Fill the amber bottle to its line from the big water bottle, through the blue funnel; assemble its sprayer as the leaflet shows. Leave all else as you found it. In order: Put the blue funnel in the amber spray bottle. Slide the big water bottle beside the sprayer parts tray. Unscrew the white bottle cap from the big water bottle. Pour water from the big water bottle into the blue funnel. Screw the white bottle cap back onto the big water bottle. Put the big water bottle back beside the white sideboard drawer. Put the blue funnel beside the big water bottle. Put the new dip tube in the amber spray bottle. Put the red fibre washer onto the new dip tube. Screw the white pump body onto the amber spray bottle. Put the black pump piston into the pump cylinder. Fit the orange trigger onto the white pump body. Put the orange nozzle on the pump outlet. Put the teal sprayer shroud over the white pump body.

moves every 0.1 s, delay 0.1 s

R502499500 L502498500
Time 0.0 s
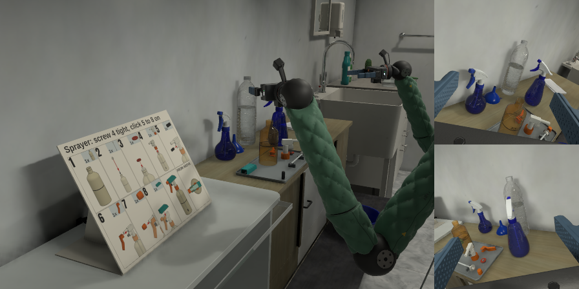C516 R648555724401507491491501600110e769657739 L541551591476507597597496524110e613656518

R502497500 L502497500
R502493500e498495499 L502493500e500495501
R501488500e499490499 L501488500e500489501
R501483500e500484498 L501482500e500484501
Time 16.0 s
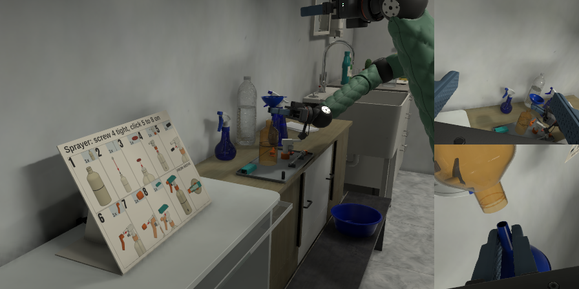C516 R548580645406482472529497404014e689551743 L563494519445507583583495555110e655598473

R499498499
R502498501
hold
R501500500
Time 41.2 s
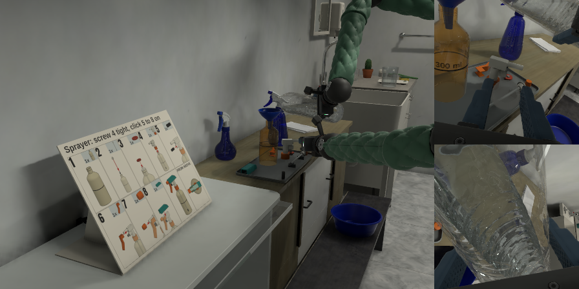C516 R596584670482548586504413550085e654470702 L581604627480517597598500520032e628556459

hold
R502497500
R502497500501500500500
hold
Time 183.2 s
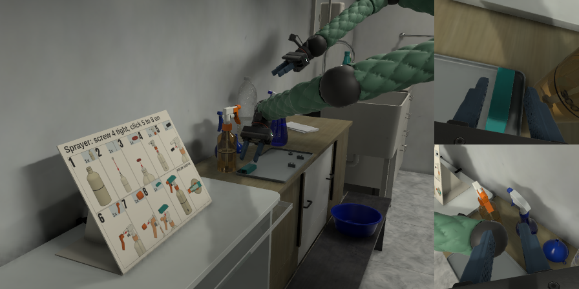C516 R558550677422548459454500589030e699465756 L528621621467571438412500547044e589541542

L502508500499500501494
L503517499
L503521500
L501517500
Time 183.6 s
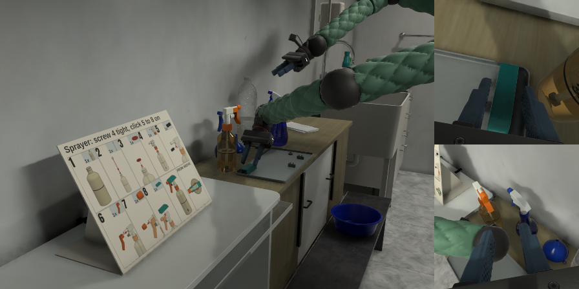C516 R558550677422548459454500589030e699465756 L529627621466570437412500547038e590543543

L502511500
hold
hold
L501497500500500500462
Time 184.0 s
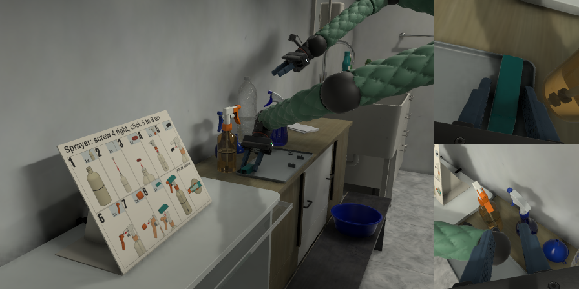C516 R558550677422548459454500589030e699465756 L529630621466570437412500547038e590545544

hold
hold
R501499500
hold
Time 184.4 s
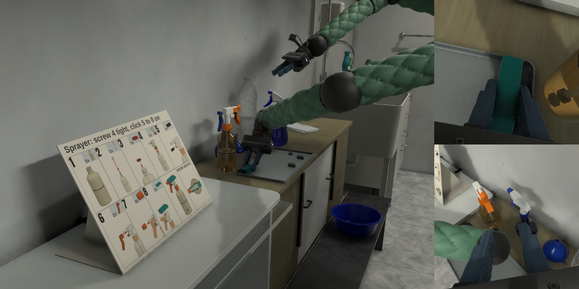C516 R558550677422548459454500589030e699465756 L529630621466570437412500547025e590545544

hold
hold
hold
hold
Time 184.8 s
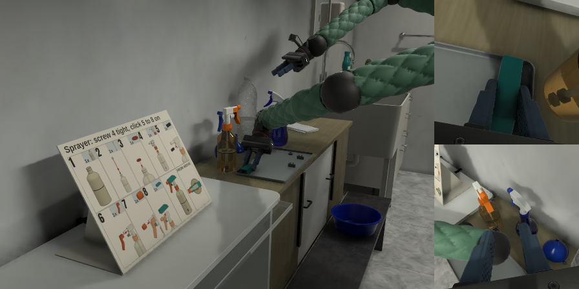C516 R558550677422548459454500589030e699465756 L529630621466570437412500547024e590545544

L502499499
hold
hold
hold
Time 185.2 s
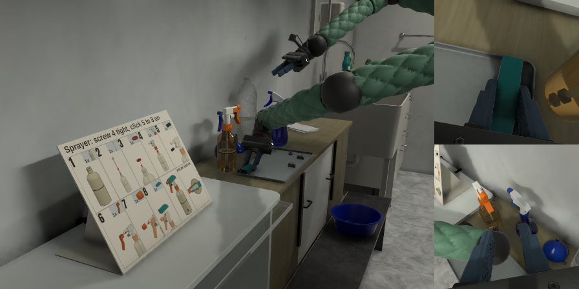C516 R558550677422548459454500589030e699465756 L529630621466570437412500547024e590545544

L501494500
L501489500
L501480500501501500500
L504473499501503498500
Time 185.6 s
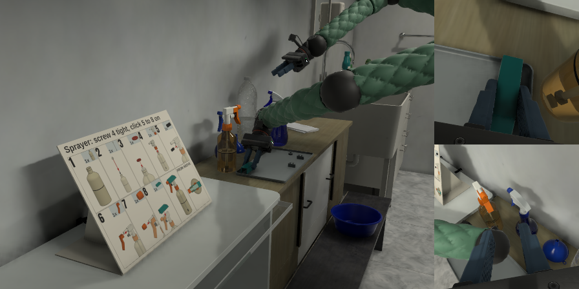C516 R557550677422548459454500589030e699465756 L529627621466570438412500548024e590543542

L513463494502511490500
L525457488503520480500
L535453484504528473500
L541453482504532470500
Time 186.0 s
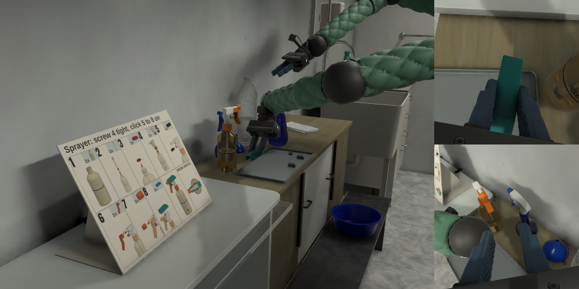C516 R558550677422548459454500589030e699465756 L538611617469580449429516569024e588533526

L542453482505535470500
L542454482506536470500e506474453
L543453482508538472500
L544452483509539474500
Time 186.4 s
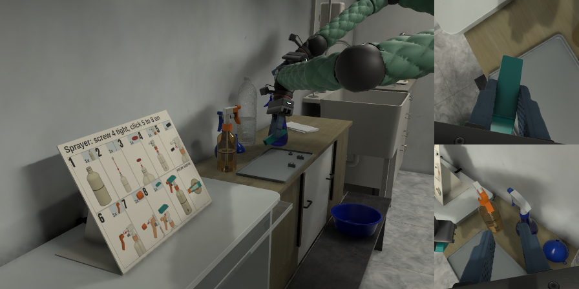C516 R558550677422548459454500589030e699465756 L552595610481592466474529592024e590525509

L543452482511539477500
L542451483513540479500
L537455482515540481500
L527460483515541482500
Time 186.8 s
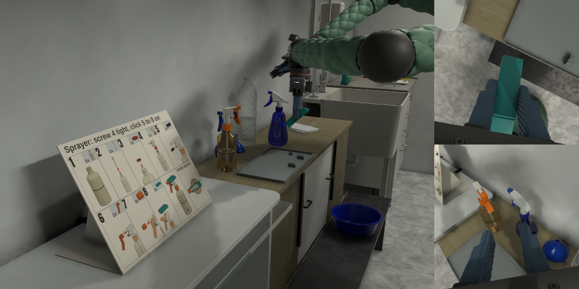C516 R558550677422548459454500589030e699465756 L570573602499600490541509591024e598515483

L505470484517542485500
L482482489519541488500e510500483
L462493500522539492500e502506498
L452498513523537496500e493512514
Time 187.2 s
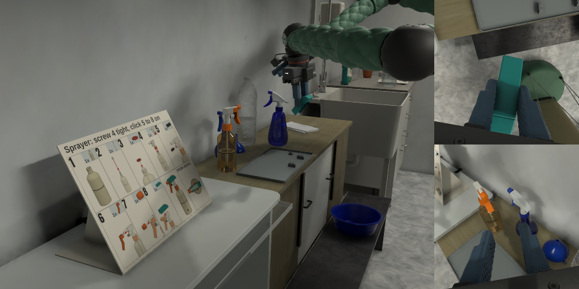C516 R558550677422548459454500589030e699465756 L565565597518598511583479551024e604514474

L447502524525538499500e486517527
L446503530527538501500
L445503533529538503500
L447502532530535505500
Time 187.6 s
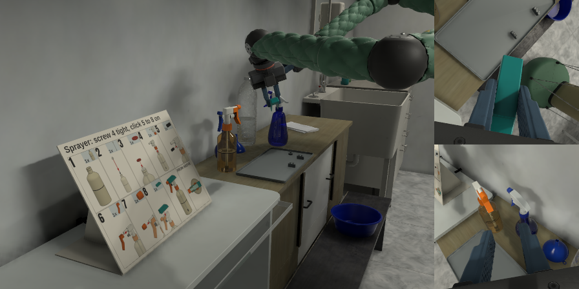C516 R557550677422548459454500589030e699465756 L542567608531589534595470491024e598521485

L448502532530533507500
L449502531530531508500
L458501526526526508500
L472501518519518506500
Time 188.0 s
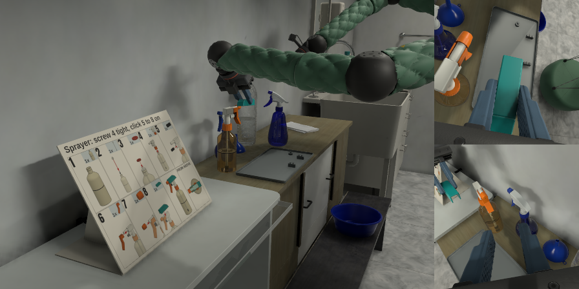C516 R557550677422548459454500589030e699465756 L522568620543574551582492444024e592531505

L486499510510510504500
L497498504504504502500
hold
hold
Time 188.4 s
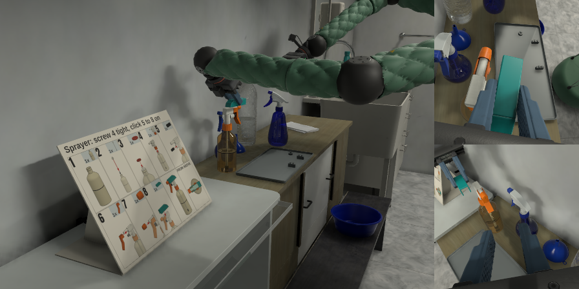C516 R557550677422548459454500589030e699465756 L518568622545571554577500436024e591532510

L501499501
hold
L499500504501500502500
L495501508506501508500
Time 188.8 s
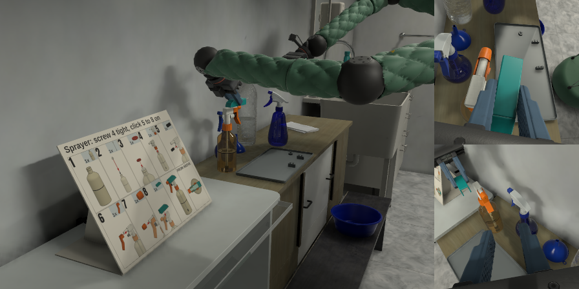C516 R557550677422548459454500589030e699465756 L517569623544571555577501436024e591533510

L491503512510501512500
L489503511512500515500
L490503510512500514500
L493503507509500511500e501509506
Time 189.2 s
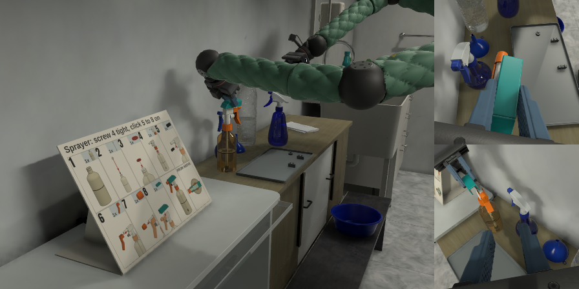C516 R558550677422548459454500589030e699465756 L513571627532569565574525437024e593537508

L496502506505500506500
L496500505501500501500
L497500505497500496500
L498500504492500491500
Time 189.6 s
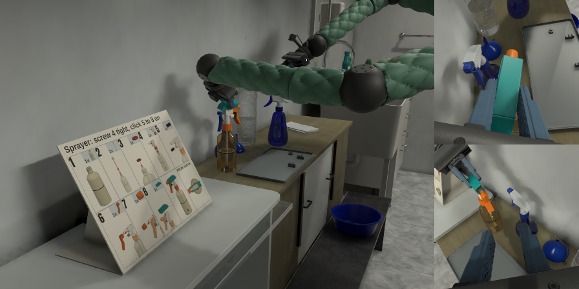C516 R558550677422548459454500589030e699465756 L510572629531568567573529438024e592537511

L500502502488500487500
L501504500486500484500
L503504500488500487500
L503502500493500493500
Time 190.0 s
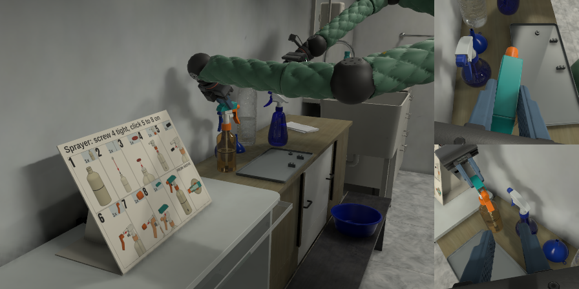C516 R557550677422548459454500589030e699465756 L510574630544571555576503435024e589533522

L502499499
hold
hold
hold
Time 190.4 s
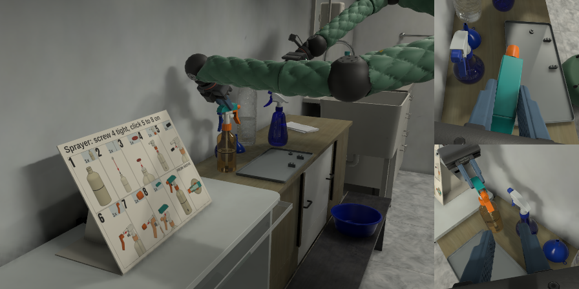C516 R558550677422548459454500589030e699465756 L510574629546571554576501435024e588533523

hold
L502499502
L502499502
hold
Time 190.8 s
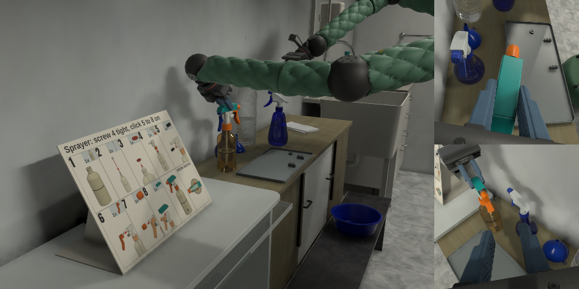C516 R557550677422548459454500589030e699465756 L510575630546571554576500435024e588533524

hold
L503500501
L504502502
L504505501
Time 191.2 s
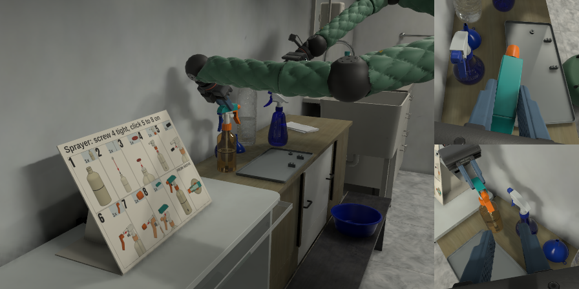C516 R558550677422548459454500589030e699465756 L511575630546571554576500435024e588533524

L503507501
L502509500
L501512501
L501513501
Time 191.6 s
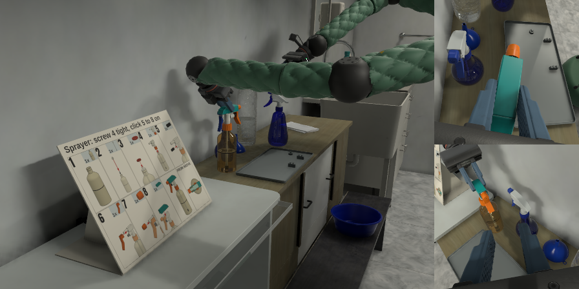C516 R558549677422548459454500589030e699465756 L511576630546570554576501435024e589534524

hold
hold
L501502502
L502494502
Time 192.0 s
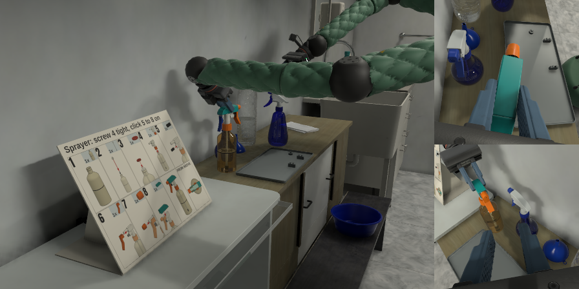C516 R558550677422548459454500589030e698465756 L511576630546570554576500435024e588534526

L502492502
hold
hold
hold
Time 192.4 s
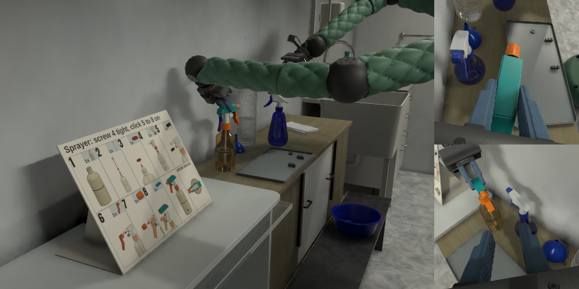C516 R557550677422548459454500589030e699465756 L510575630545571554576500435024e588533523

hold
hold
hold
hold
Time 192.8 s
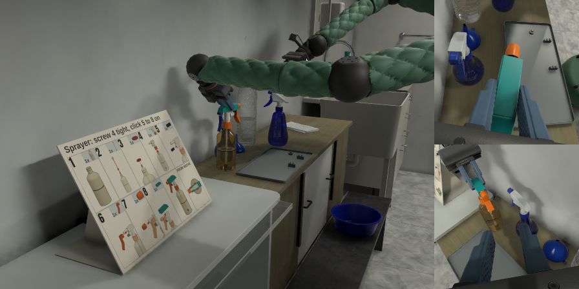C516 R558550677422548459454500589030e699465756 L511575630546571554576501435024e589533524

hold
hold
L503498500
L502500500
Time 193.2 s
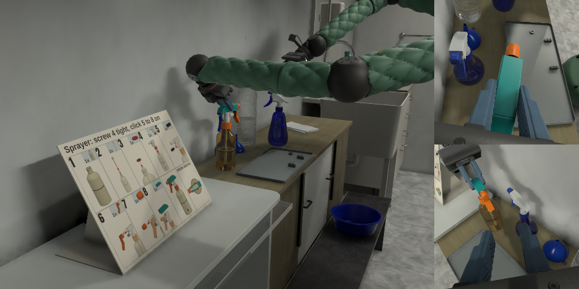C516 R558550677422548459454500589030e699465756 L511575630545571554576501435024e589533523

L501502500
L501502500
L502501501
L502500500500500500526
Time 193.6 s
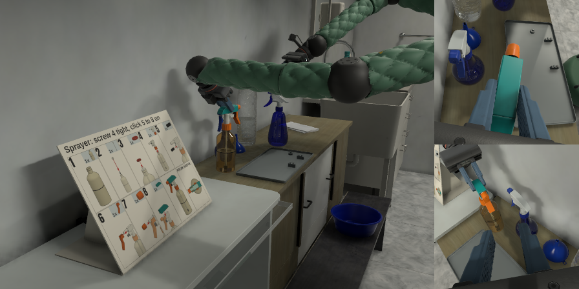C516 R557550677422548459454500589030e699465756 L511576630546571554576501435024e589534524

hold
hold
hold
L501496500
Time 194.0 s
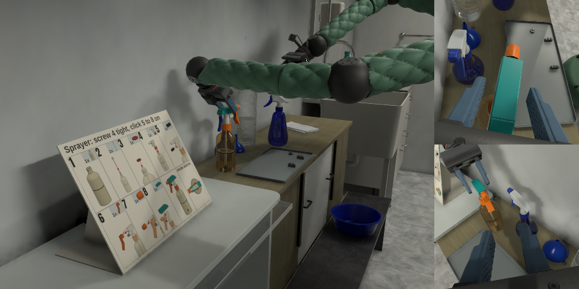C516 R557550677422548459454500589030e699465756 L511577630546571554576500435050e589534524

L501485499
L500471496500500500520
L499457489
L499448483
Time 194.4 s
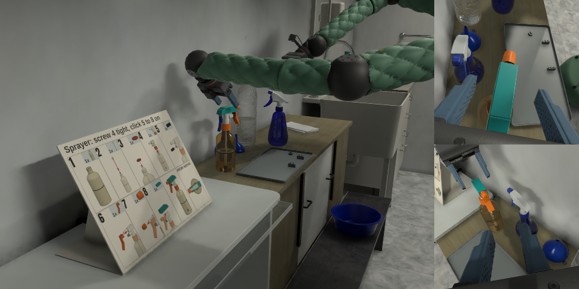C516 R557550677422548459454500589030e699465756 L510567628546571554576500435070e588530522

L499443477
L499444474
L499454478
L500469485e496484507
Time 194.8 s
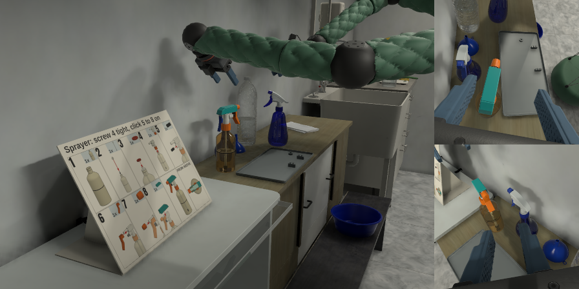C516 R558550677422548459454500589030e699465756 L509546618546571554576501435070e588522515

L501484494e496491512
hold
hold
hold
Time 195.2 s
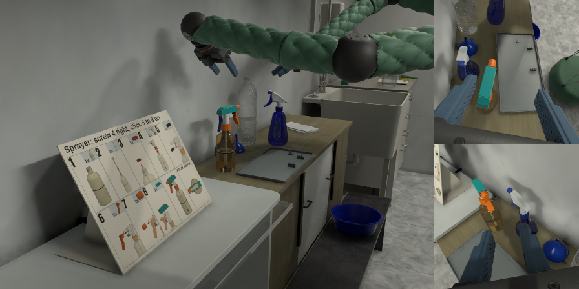C516 R557550677422548459454500589030e699465756 L509543617546571554576500435070e588519514

hold
hold
L503497500
L503497500
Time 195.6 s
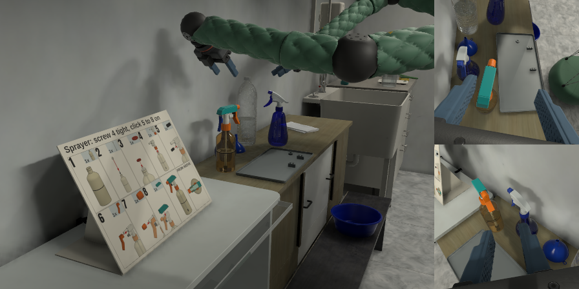C516 R557550677422548459454500589030e699465756 L509542617546571554576500435070e588519514

hold
L502498500
hold
hold
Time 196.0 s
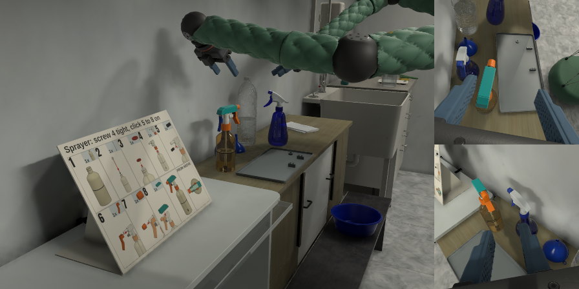C516 R557550677422548459454500589030e699465756 L509542617546571554576500435070e588519514

hold
hold
hold
hold
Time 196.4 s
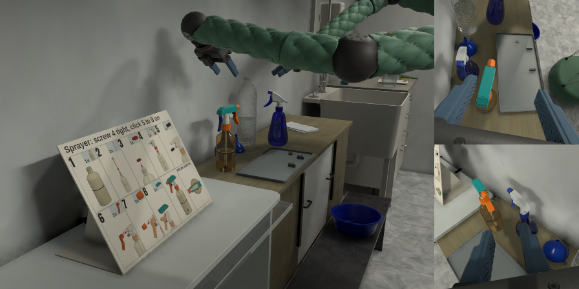C516 R558550677422548459454500589030e699465756 L509542617546571554576500435070e588519514

hold
hold
hold
hold
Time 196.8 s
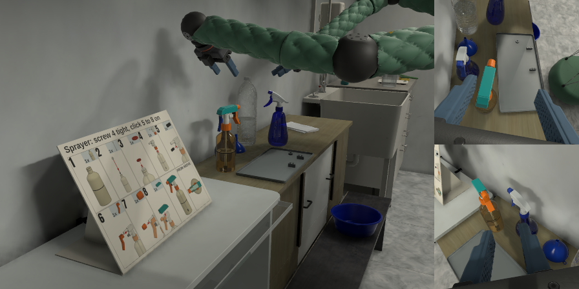C516 R557550677422548459454500589030e699465756 L509542617546571554576500435070e588519514

hold
hold
hold
hold
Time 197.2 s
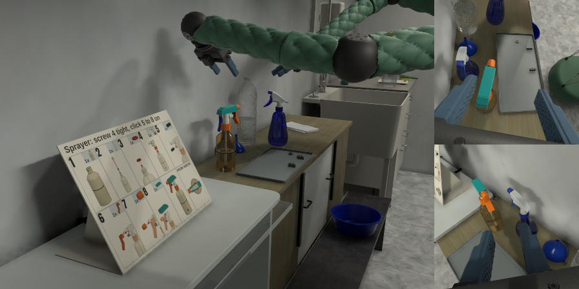C516 R557550677422548459454500589030e699465756 L509542617546571554576500435070e588519514

done
